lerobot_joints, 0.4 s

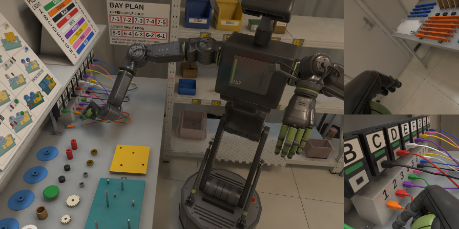R joints 65 71 -103 76 -144 88 8, 370 -699 50, 34 -65 -68, -84 -53 9, 0, tips 10 44 122, 19 48 125, 7 44 70, -10 41 62, -21 40 56. L joints 103 49 -70 116 76 -98 63, 461 177 372, 0 0 -100, -100 0 0, 96, tips 15 12 123, 21 -106 124, 4 -106 125, -13 -107 122, -28 -104 102. Torso joints 457. Base. Camera 1153 124 889, -73 -32 -60, -44 90 6
{"right_j1.pos": 65.2, "right_j2.pos": 70.9, "right_j3.pos": -102.5, "right_j4.pos": 76.2, "right_j5.pos": -143.7, "right_j6.pos": 88.0, "right_j7.pos": 8.2, "right_grip.pos": 0, "right_thumb_x.pos": 9.5, "right_thumb_y.pos": 44.1, "right_thumb_z.pos": 122.0, "right_index_x.pos": 19.5, "right_index_y.pos": 48.5, "right_index_z.pos": 124.8, "right_middle_x.pos": 6.6, "right_middle_y.pos": 43.6, "right_middle_z.pos": 69.7, "right_ring_x.pos": -9.7, "right_ring_y.pos": 40.9, "right_ring_z.pos": 62.0, "right_little_x.pos": -21.2, "right_little_y.pos": 40.2, "right_little_z.pos": 56.2, "left_j1.pos": 102.8, "left_j2.pos": 48.6, "left_j3.pos": -70.3, "left_j4.pos": 115.5, "left_j5.pos": 76.2, "left_j6.pos": -97.7, "left_j7.pos": 63.3, "left_grip.pos": 100, "left_thumb_x.pos": 15.1, "left_thumb_y.pos": 12.0, "left_thumb_z.pos": 123.1, "left_index_x.pos": 21.1, "left_index_y.pos": -105.6, "left_index_z.pos": 124.2, "left_middle_x.pos": 4.0, "left_middle_y.pos": -106.2, "left_middle_z.pos": 125.3, "left_ring_x.pos": -12.5, "left_ring_y.pos": -106.9, "left_ring_z.pos": 121.5, "left_little_x.pos": -28.1, "left_little_y.pos": -104.4, "left_little_z.pos": 102.2, "t1.pos": 457.1, "forward.pos": 0.0, "left.pos": 0.0, "turn_left.pos": 0.0}

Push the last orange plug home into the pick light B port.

{"right_j1.pos": 64.0, "right_j2.pos": 60.7, "right_j3.pos": -100.8, "right_j4.pos": 57.8, "right_j5.pos": -138.6, "right_j6.pos": 86.8, "right_j7.pos": 5.6, "right_grip.pos": 1, "right_thumb_x.pos": 16.9, "right_thumb_y.pos": 68.3, "right_thumb_z.pos": 112.4, "right_index_x.pos": 22.8, "right_index_y.pos": 26.3, "right_index_z.pos": 113.3, "right_middle_x.pos": 6.6, "right_middle_y.pos": 43.6, "right_middle_z.pos": 66.5, "right_ring_x.pos": -9.7, "right_ring_y.pos": 41.6, "right_ring_z.pos": 59.1, "right_little_x.pos": -21.2, "right_little_y.pos": 40.3, "right_little_z.pos": 54.2, "left_j1.pos": 102.9, "left_j2.pos": 48.7, "left_j3.pos": -70.2, "left_j4.pos": 115.8, "left_j5.pos": 76.3, "left_j6.pos": -97.8, "left_j7.pos": 63.5, "left_grip.pos": 100, "left_thumb_x.pos": 15.1, "left_thumb_y.pos": 12.0, "left_thumb_z.pos": 123.1, "left_index_x.pos": 21.1, "left_index_y.pos": -105.6, "left_index_z.pos": 124.2, "left_middle_x.pos": 4.0, "left_middle_y.pos": -106.2, "left_middle_z.pos": 125.3, "left_ring_x.pos": -12.5, "left_ring_y.pos": -106.9, "left_ring_z.pos": 121.5, "left_little_x.pos": -28.1, "left_little_y.pos": -104.4, "left_little_z.pos": 102.2, "t1.pos": 457.1, "forward.pos": 0.0, "left.pos": 0.0, "turn_left.pos": 0.0}
